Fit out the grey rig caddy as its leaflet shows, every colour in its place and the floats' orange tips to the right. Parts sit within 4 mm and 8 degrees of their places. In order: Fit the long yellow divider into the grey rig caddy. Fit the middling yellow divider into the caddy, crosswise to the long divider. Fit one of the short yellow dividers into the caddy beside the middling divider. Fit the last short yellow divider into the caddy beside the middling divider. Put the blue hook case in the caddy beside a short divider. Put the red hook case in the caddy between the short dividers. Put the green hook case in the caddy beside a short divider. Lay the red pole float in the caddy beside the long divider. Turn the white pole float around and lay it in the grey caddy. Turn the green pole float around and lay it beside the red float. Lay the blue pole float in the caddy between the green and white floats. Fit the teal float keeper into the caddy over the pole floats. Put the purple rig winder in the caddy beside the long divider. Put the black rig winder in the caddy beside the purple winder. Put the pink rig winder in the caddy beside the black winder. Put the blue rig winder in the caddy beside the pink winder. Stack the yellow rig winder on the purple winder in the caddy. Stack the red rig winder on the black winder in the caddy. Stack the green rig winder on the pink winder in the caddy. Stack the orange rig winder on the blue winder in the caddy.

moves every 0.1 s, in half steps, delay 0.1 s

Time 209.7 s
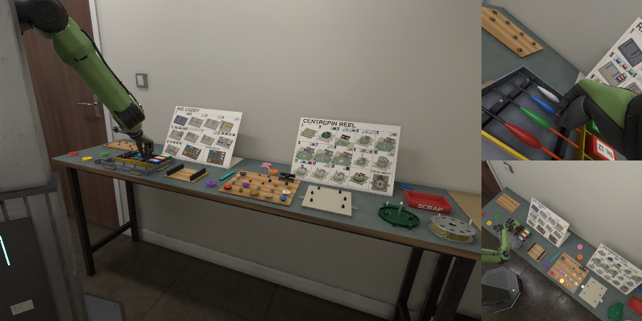C519 R380609565503600500532499595000t515540625i524555626m506555625r490541560e403540477

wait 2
R500498500500500500500t500503499i500499499m500498499
Rt500499500i500499500m500499500
Rt500499500i500502500m500502500
Rt500498500i500503500m500503500
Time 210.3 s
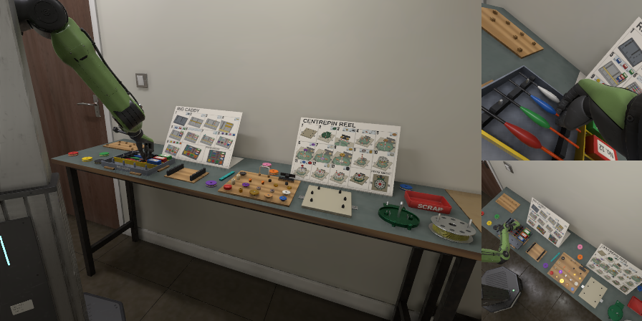C519 R381609565503600500532499595001t515539625i524556626m506555626r490541560e403540477

Rt500497500i500505500m500504500
Rt500495500m500504500r500500502
Ri500502500m500502500r500499504
Rr500499505
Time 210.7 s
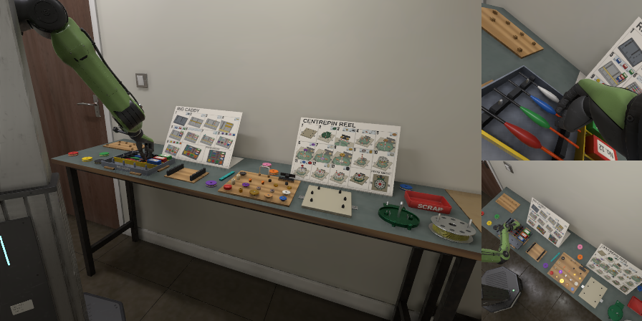C519 R381609565503600500532499595008t515536625i524560626m506559626r490541560e403540477

hold
Rr500500502
R500494500
R498480499502500499500r500500501
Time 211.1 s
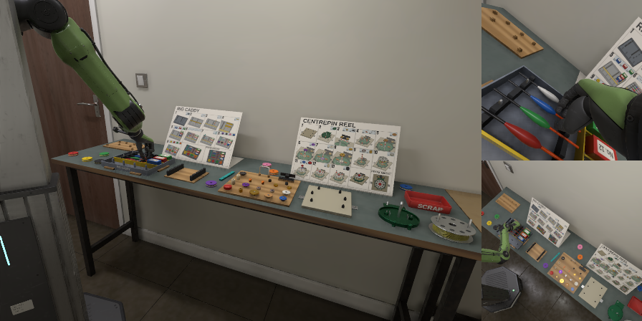C519 R381609565503600500532499595011t515534625i524560626m506559625r490540565e403540477

R506462502503502497500i500499500
R521446508504508493500
R534448512502516492500t500493500i500507500m500508500
R542464514502526494500
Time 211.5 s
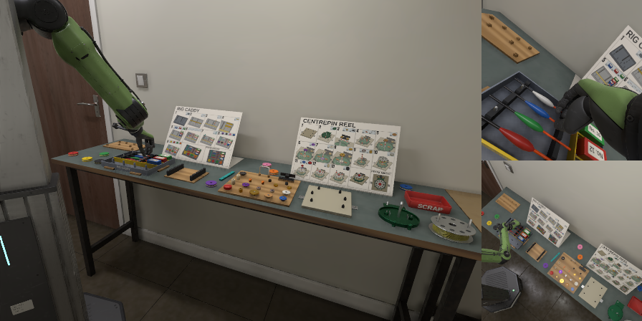C519 R382602566505600502534496594011t515533625i524560626m506559625r490540566e407537478

R546480513501534498500
R547486511500538500500
R547488509500538500500
R543490508502538501500
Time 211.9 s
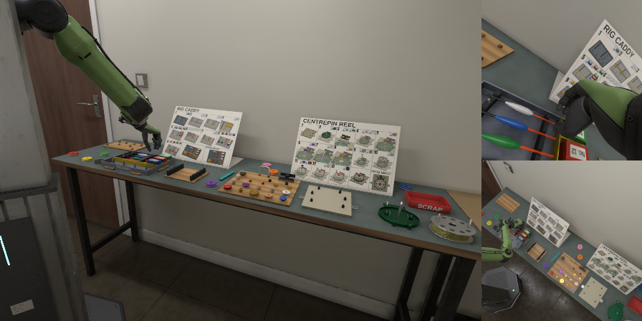C519 R391597568507600501554495584025t515527625i524567626m506567625r490540566e409534482

R544490506502538499500
R544490506504536499500
R543490502504536499500
R543490502504536499500
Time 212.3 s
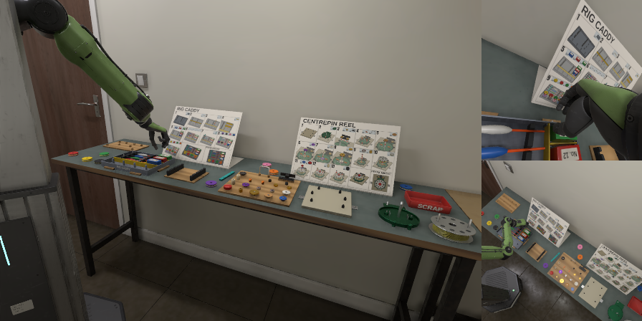C519 R400595570508600501574494567025t515527625i524567626m506567625r490540566e409533486

R540492499504536499500
R538500496504536499500
R530508496504534501500
R524510496502528501500
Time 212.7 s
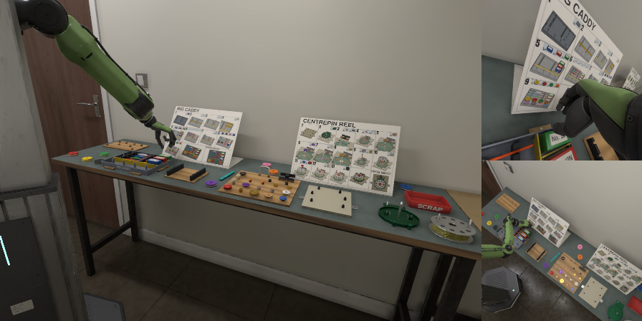C519 R408594570509600502588491546025t515527625i524567626m506567625r490540566e408532489

R514510496500518500500
R507504498
hold
hold
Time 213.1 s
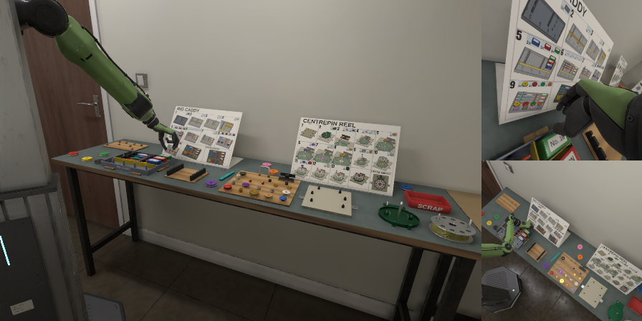C519 R412596570508600502594492533025t515527625i524567626m506567625r490540566e406532491

hold
B501500498
B505500490
B511500479
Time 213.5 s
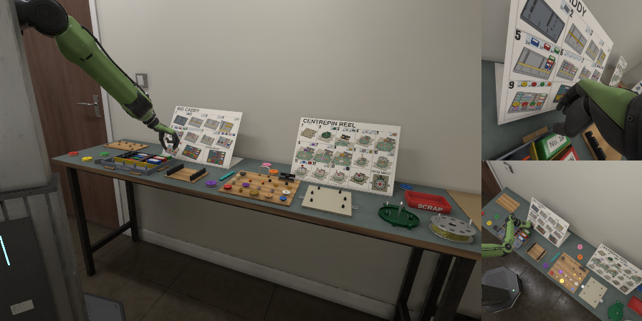C519 R412596569508600502594491533025t515527625i524567626m506567625r490540566e406532491

R500502500 B517499466
B523499454
R502502501 B528499445
B533498437
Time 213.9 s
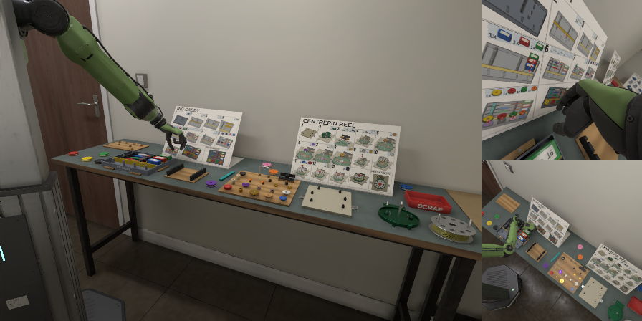C519 R424596567509600501597491523025t515527625i524567626m506567625r490540566e410532490

R500500500500502500500 B536498429
R500500500 B539497423
B541497420
B542497416
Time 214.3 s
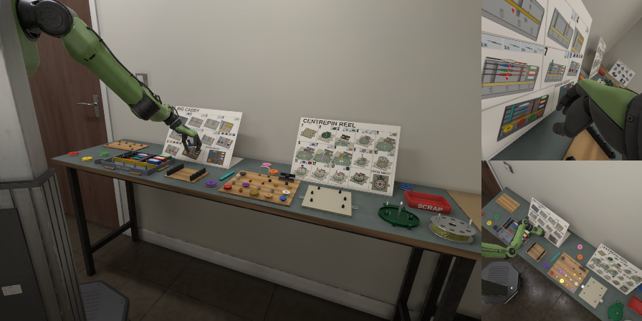C519 R446596560509600499600491502025t515527625i524567626m506567625r490540566e416532487

B543497416
R501500498 B542497417
R501500498 B541497420
B539497425
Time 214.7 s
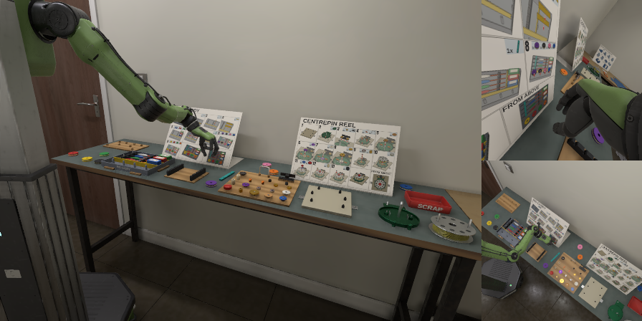C519 R469596545508600497597491478025t515527625i524567626m506567625r490540566e423532482

B536497431
B531498439
B527498448
R498498499 B522498458
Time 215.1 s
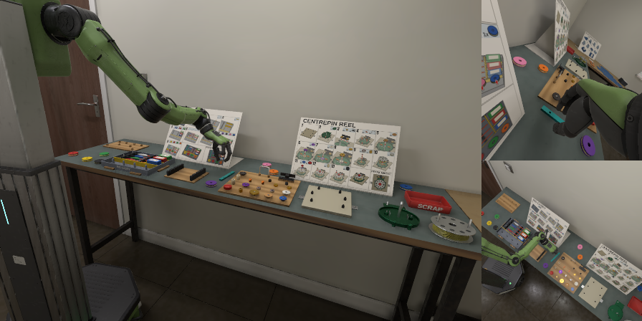C519 R485596530508600496591491460025t515527625i524567626m506567625r490540566e427532476

B516499468
B510499481
R498498499
hold
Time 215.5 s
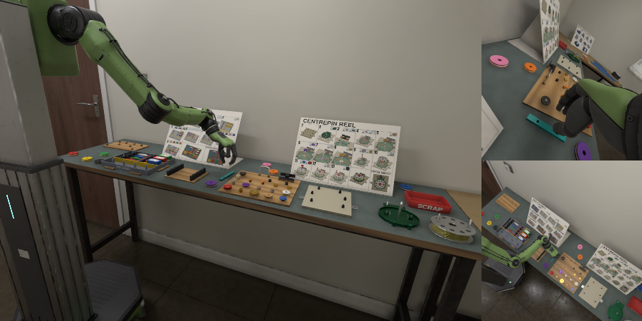C519 R491596523507600495588491453025t515527625i524567626m506567625r490540566e429532474

R499498502
R500498500
R500500500500498500500
R500500500
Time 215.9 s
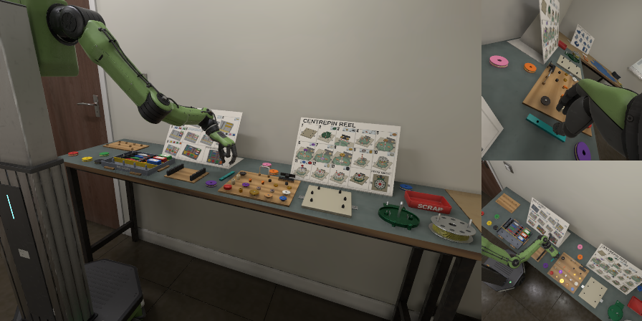C519 R490596523507600495588492453025t515527625i524567626m506567625r490540566e429532474

hold
hold
R501526498503500503500 B500500500
R501550498505500506500
R499558498504500507500
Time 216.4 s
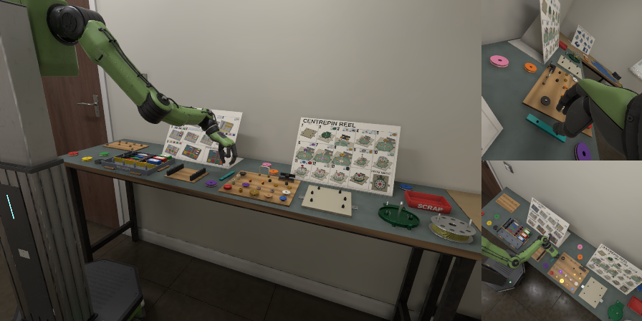C519 R491597523507600496588492454025t515527625i524567626m506567625r490540566e429532474

R501546498505500506500
R501538498503500505500
R501530498503500503500
R500524500503500503500
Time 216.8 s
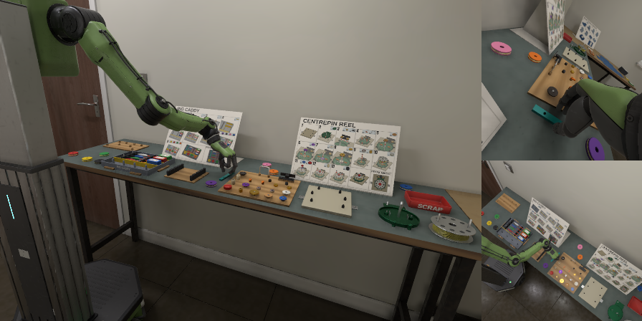C519 R490608523502600498588497453025t515527625i524567626m506567625r490540566e427535478

R500520500
R500512500
R500504500
hold
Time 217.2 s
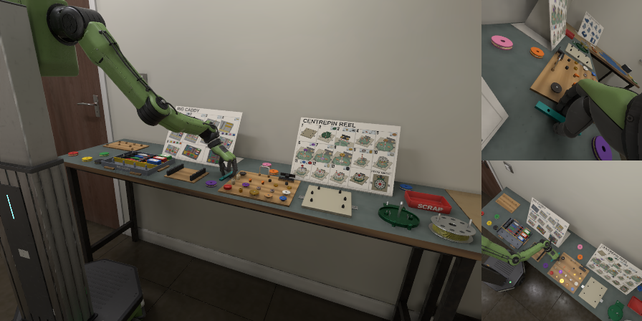C519 R491611523500600500589500453025t514527625i524567626m506567625r490540566e426535480

Rt501499500
hold
R501506498t502499500i500500499
R501506498499500502500t502504500i500494500m500495500
Rt501505500
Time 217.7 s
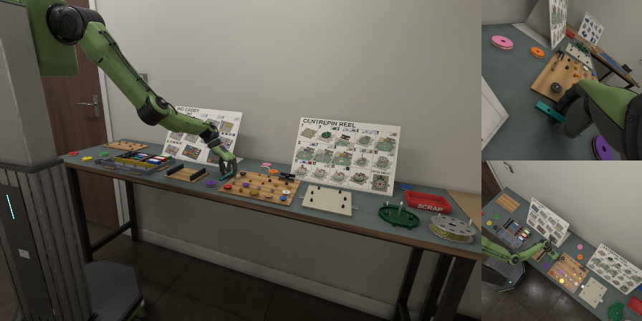C519 R491611523500600500589500454025t514527624i524567625m506567625r490540566e426535480

Rm500495500
Rt500504500i500493499m500495500
Rt500504500i500493499m500495500
Rt500504500i500493500m500495500
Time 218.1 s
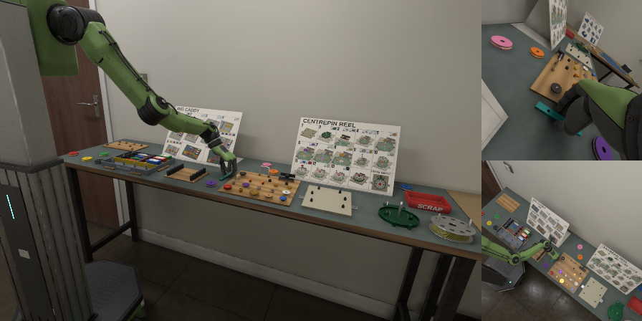C519 R491611523500600500588500453014t515532624i524561626m506560626r490540566e426535480

Rt501500500i499499500m500499500
Rt501504499i499498499m500497499r500500499
Rt501509497i499497498m500496497r500500497
Rm500496498
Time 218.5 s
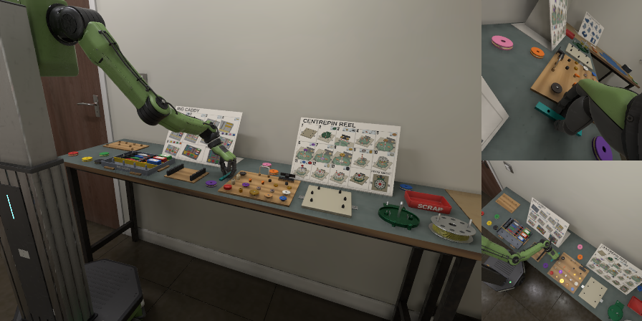C519 R491611523500600500589500454011t515533624i524559626m506559626r490540565e426535480

R499504498i499495499r500500497
R499490498499500498500m500495499r500500497
R501474496497502497500
R504460499497512495500i499495498m500495498r500500497
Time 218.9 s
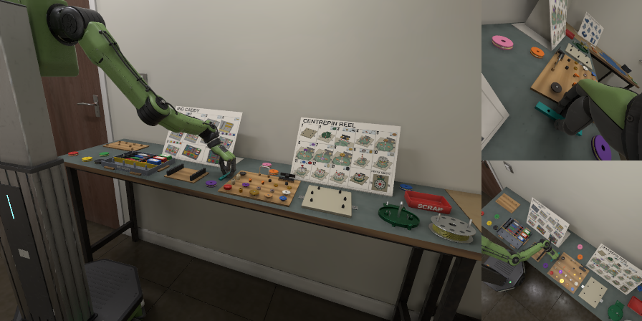C519 R490610523501600500589499454010t515534624i524559626m506559626r490540561e426535479

R506456500499522496500
R503464503501530496500r500501497
R501476504501534498500
R496486507502536501500
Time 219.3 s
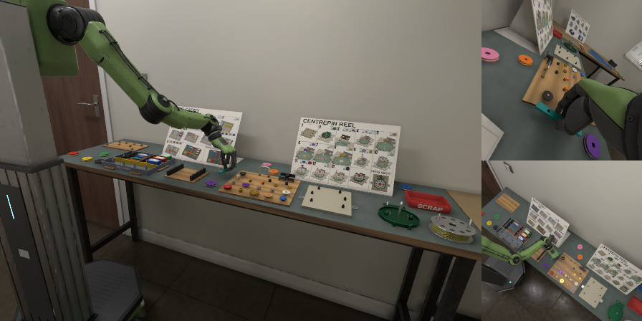C519 R491603523504600499580496440010t515533624i524558625m507558625r490541558e428534480

R491488508502538501500r500501499
R487490509502538501500
R485490510502538501500
R482490512500538500500i500496499r499501499
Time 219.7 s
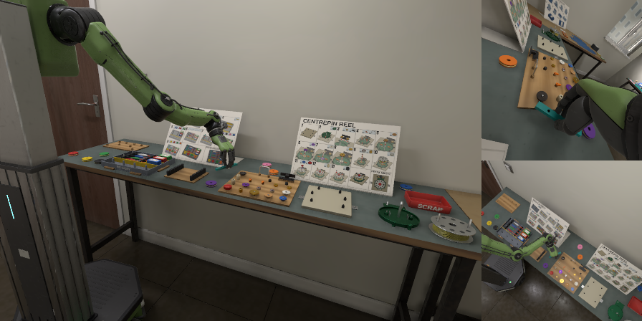C519 R490601525503600499561497421010t515533624i524558625m507558625r490542557e428533488

R479488515499538502500
R477488516499536502500
R476488518498536501500
R477490516498530501500
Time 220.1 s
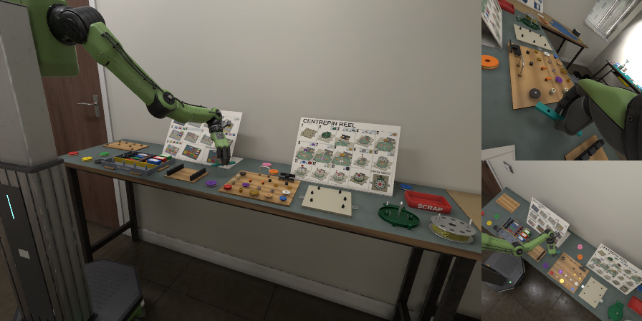C519 R485599528502600498538497408010t515533624i524558625m507558625r489543556e428532497

R479490515498524501500
R488494507498514501500
hold
hold
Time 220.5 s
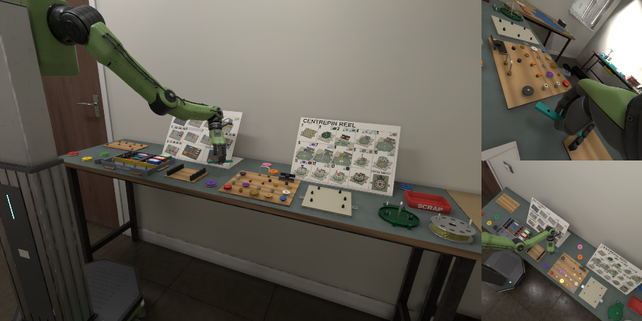C519 R482597530501600497524496403010t515533624i524558625m507558625r489543556e427530504

hold
B497500501
B488500503
B475500506
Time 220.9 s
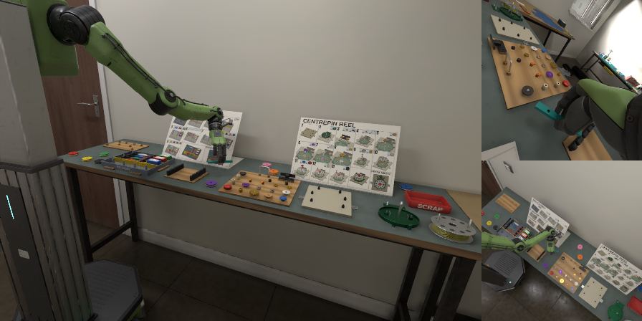C519 R482597530501600496525496403010t515533624i524558625m507558625r489543556e427530504

B461500508
R496496493 B450500510
B441499513
B435499515
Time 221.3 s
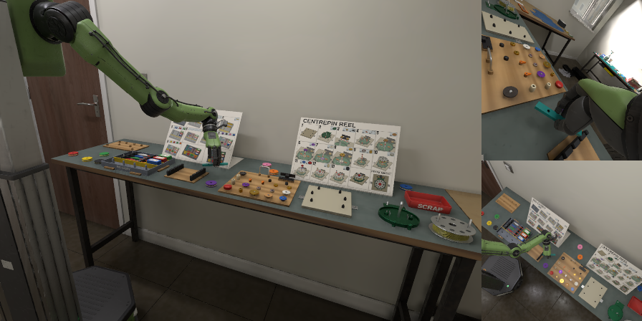C519 R476597518501600496527496404010t515533624i524558625m507558625r489543556e423530492

B433499515
B433499514
B437499515
B443499513
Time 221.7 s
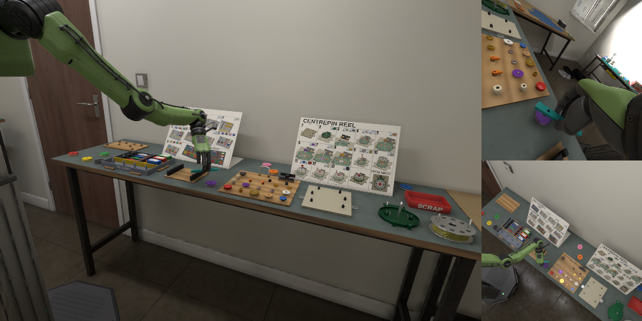C519 R467597498501600497532496405010t515533624i524558625m507558625r489543556e416530470

B452500511
B463500508
B476500506
B489500505
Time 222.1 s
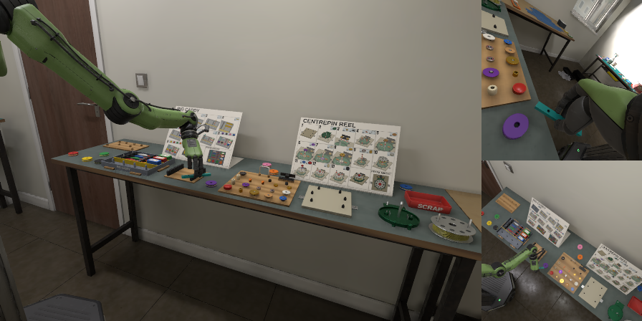C519 R462597484501600497534497406010t515533624i524558625m507558625r489543556e411530453

B498500507
B501500516
B501500528
R498498501 B500500540
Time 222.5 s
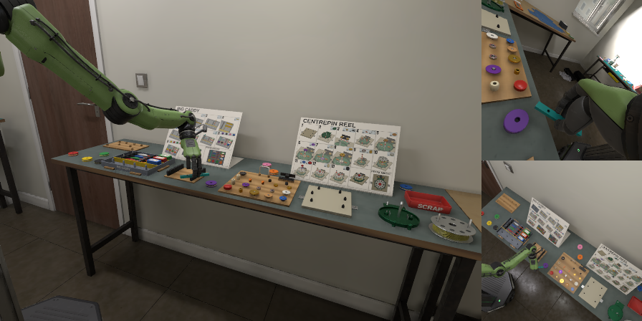C519 R460597487501600497537496407010t515533624i524558625m507558625r489543556e410530453

B500500549
B500500559
B500500566
B500500573
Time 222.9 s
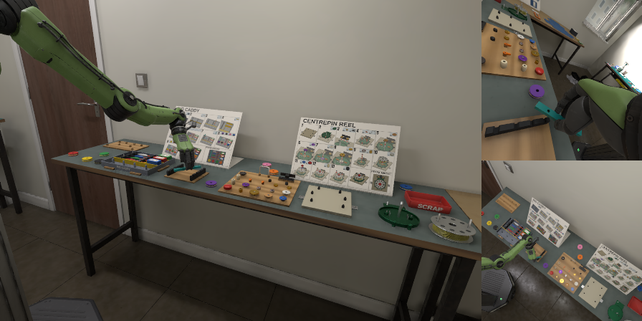C519 R447597508502600497550497413010t515533624i524558625m507558625r489543556e403530465

R498500501 B500500578
B500500582
B500500584
B500500585
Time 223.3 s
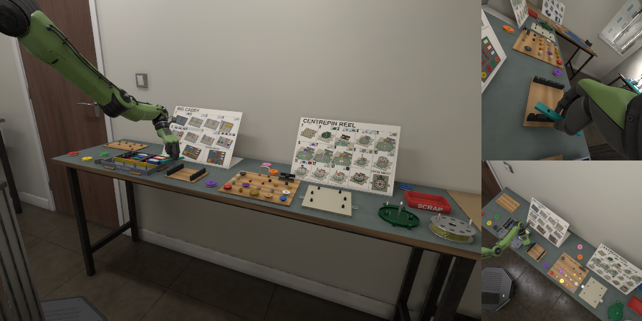C519 R423597535502600498568497427010t515533624i524558625m507558625r489543556e390530483

B500500584
B500500581
B500500576
B500500570
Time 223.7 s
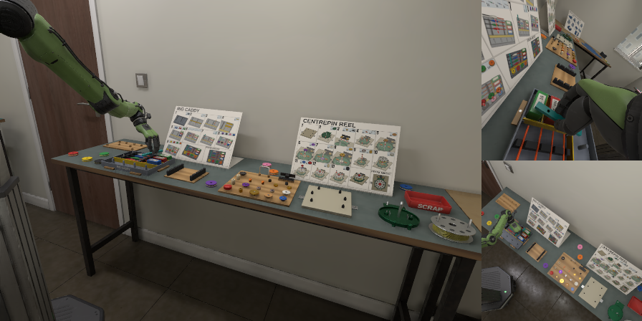C519 R391597557503600498583497445010t515533624i524558625m507558625r489543556e371530499

B500500562
B500500553
R502500501 B500500544
B500500534
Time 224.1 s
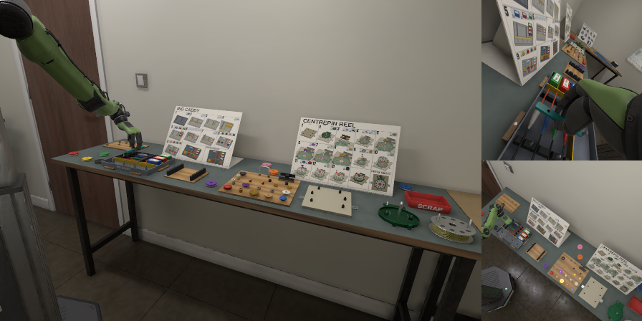C519 R365597568503600499591497460010t515533624i524558625m507558625r489543556e355530508

B501500522
R502500501 B501500510
hold
R502500501
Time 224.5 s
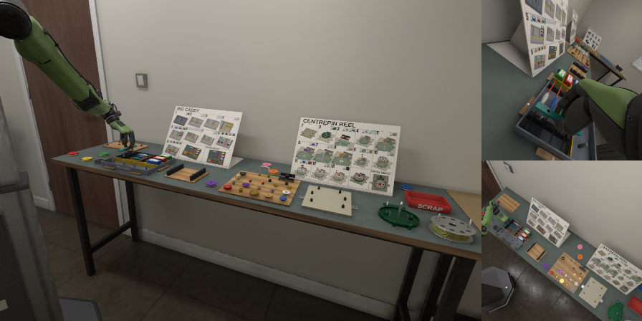C519 R357597571503600499593496465010t515533624i524558625m507558625r489543556e348530511

hold
hold
hold
R498510501501500502500
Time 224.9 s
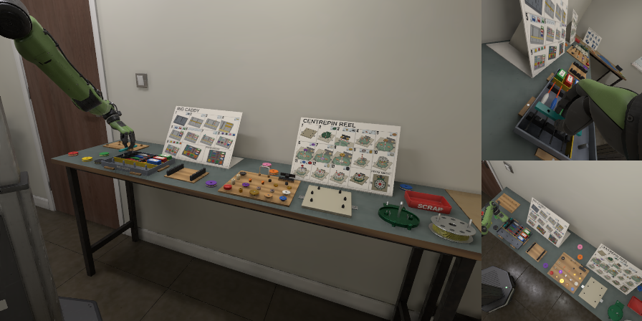C519 R357597571503600499593497465010t515533624i524558625m507558625r489543556e348530511

R495520503
R494522500501500502500
R496518501501500502500
R498514499
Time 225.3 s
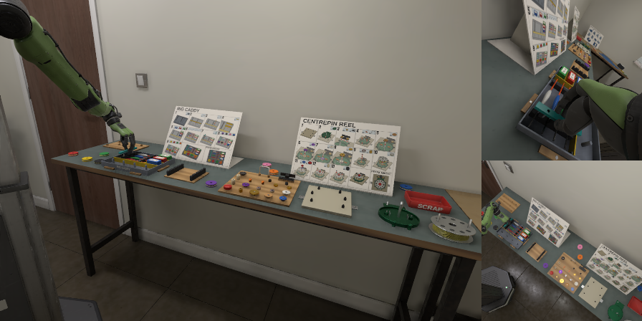C519 R356600571501600500593499465010t515533624i524558625m507558625r489543556e346530511

R500510500
R500510500502500501500
R499510502
hold
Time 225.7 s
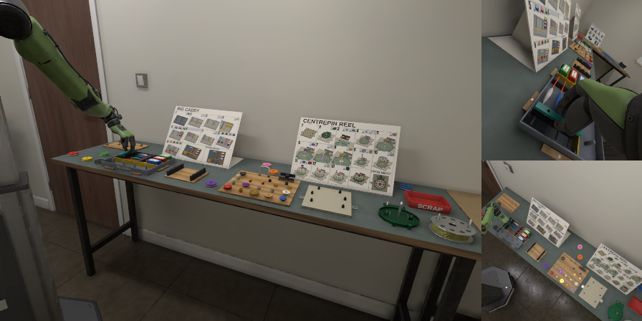C519 R356603571500600501593500465010t515533624i524558625m507558625r489543556e346530511

R500502500500500500500
hold
hold
R500504500
R500510500499500502500
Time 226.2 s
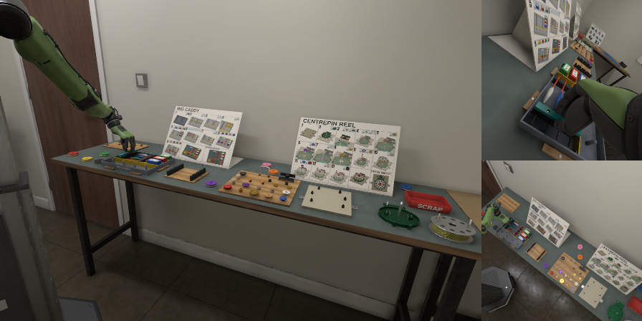C519 R356603571500600501593500465010t515533624i524558625m507558625r489543556e345530511

hold
hold
Rt502508498
hold
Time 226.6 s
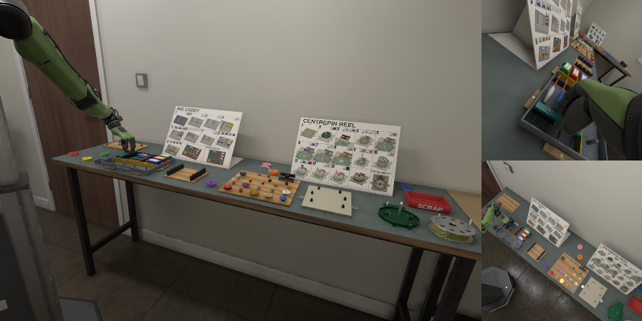C519 R356605571499600500593501464010t515533624i524558625m507558625r489543556e344529512

Rt501506499i499497499m499497499
Rt500502500i500499500m500499500
Rt499500500i500501500m500501500
Rt500498500i500502500m500502500
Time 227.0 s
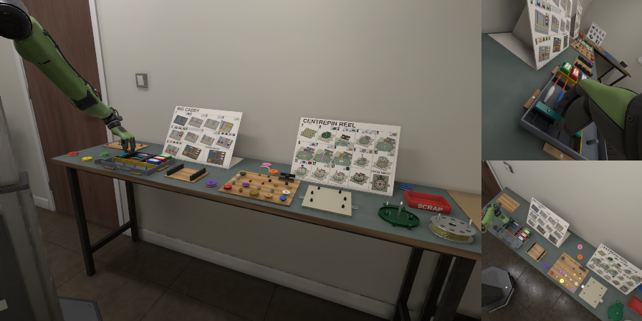C519 R356605571499600500593501465011t515532625i524559626m506558626r489543556e344529512

Rt500497500i500504500m500504500
Rt500496500i500504500m500504500
Rt500498500i500505500m500505500r500499502
Ri500503500r500499505
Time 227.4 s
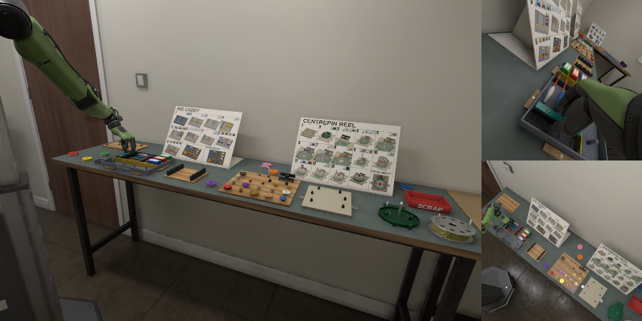C519 R356605571499600500593501465019t515529625i524563626m506563626r489543556e344529512

Rr501497506
Ri499500500r501498506
R500498500r500499505
R500484500501500498500
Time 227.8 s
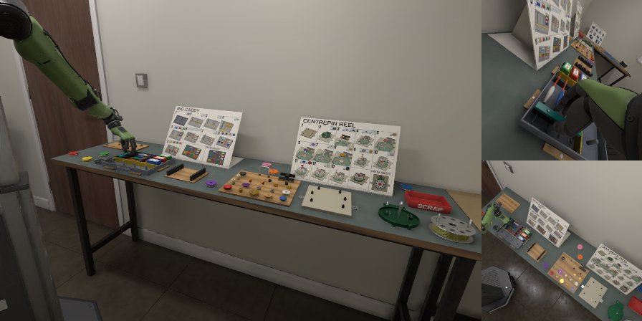C519 R356605571499600500593501464021t515529625i524565626m506565626r490540563e344529512

R501470502499498496500
R514464510501488496500r500500501
R528468518501476498500t500497500i500504500m500503500
R537480523501468498500t500488500i500512500m500512500
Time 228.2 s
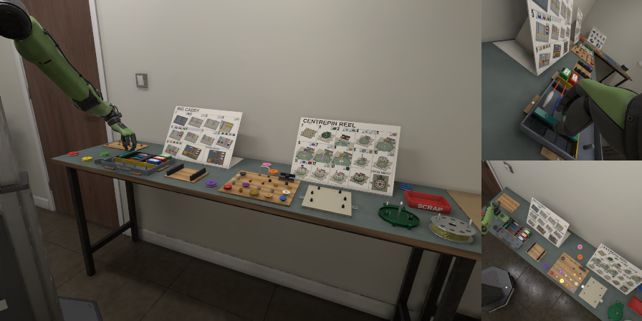C519 R358599573501600501595499470021t515528625i523565626m506565626r490540566e347530511

R536490527500464500500t500482500i500518500m500518500
R530498525500462500500
R528502525500460500500
R527504522498462499500
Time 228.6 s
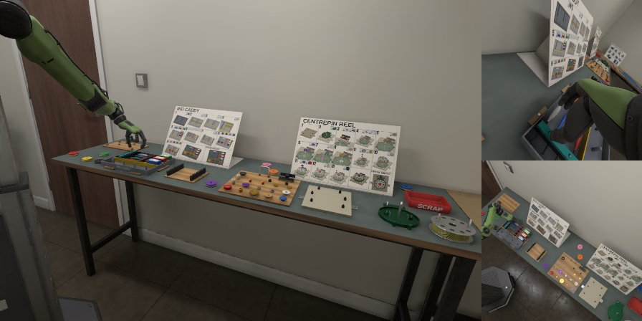C519 R365597578501600501600499495056t515512625i523582626m506583626r490540566e355530509

R527504522499464498500
R522504517499468498500
R517504513499474498500
hold
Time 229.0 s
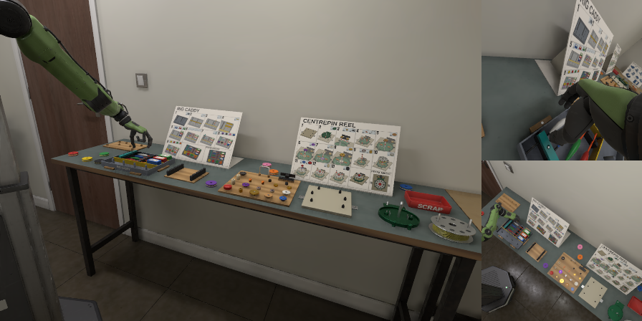C519 R370598582502600500598498519058t515510625i523583626m506584626r490540566e360530507

hold
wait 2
R500500500
B497500501
B488500502
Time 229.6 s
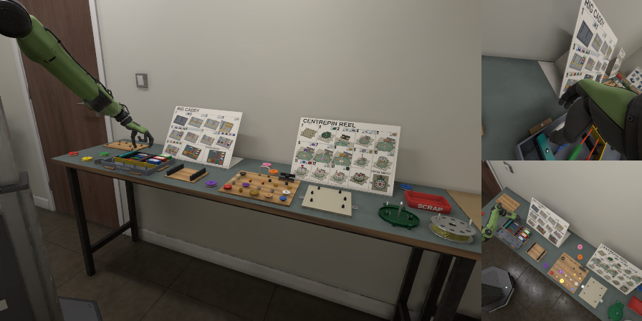C519 R371598582503600500597497523058t515510625i523583626m506584626r490540566e361529507

R500498500 B475500504
B462500505
B450500507
B441500508
